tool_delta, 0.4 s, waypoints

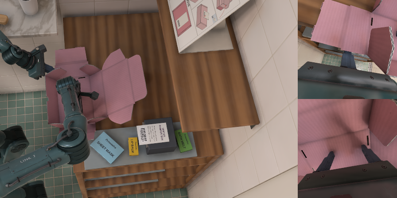R -125 1377 566, 15 99 3, 17 0 -98, 85. L -247 1414 742, 65 75 9, 17 -3 -99, 0. Base. Camera 2156, 10 91 41, 99 -11 0

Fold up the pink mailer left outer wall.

R497500513501499499499 L534492480497485496500 B501500499
